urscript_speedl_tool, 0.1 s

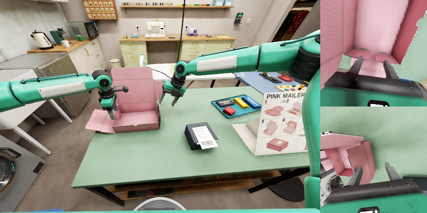R 38 390 475, -35 94 -3, 93 35 9, 68. L -263 435 434, -1 100 -2, 13 -2 -99, 63. Base. Head -1 41. Camera 523, 0 66 75, 100 0 0

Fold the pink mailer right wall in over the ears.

speedl(in_tool([0.000, -0.096, 0.045, 0.00, 0.00, 0.00]), a=5) # right
rq_move(96) # right
speedl(in_tool([0.002, -0.004, 0.014, 0.06, 0.00, 0.03]), a=5) # left
rq_move(116) # left
set_base([0.000, 0.000, 0.00])
set_head([0.00, 0.00])
